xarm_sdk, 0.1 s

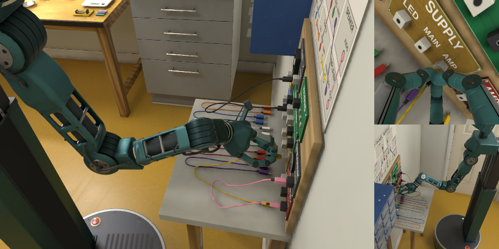R 622 29 79, 85 -5 -53, 11 -96 27, 1, tips 0 -12 152, 1 0 146, -12 7 152. Camera 447 -539 746, -6 72 -69, 100 3 -6
arm.set_servo_cartesian([621.5, 29.3, 79.1, 153.1, -53.9, 28.5])
arm.set_gripper_position(4)
arm.move_thumb(0.0, -11.6, 152.2)
arm.move_index(0.8, 0.5, 146.3)
arm.move_middle(-11.7, 6.7, 151.9)

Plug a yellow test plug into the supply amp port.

arm.set_servo_cartesian([630.4, 26.9, 78.1, 153.0, -54.0, 28.5])
arm.set_gripper_position(0)
arm.move_thumb(0.0, 3.2, 144.2)
arm.move_index(-5.5, -3.6, 141.5)
arm.move_middle(6.0, -3.1, 141.2)
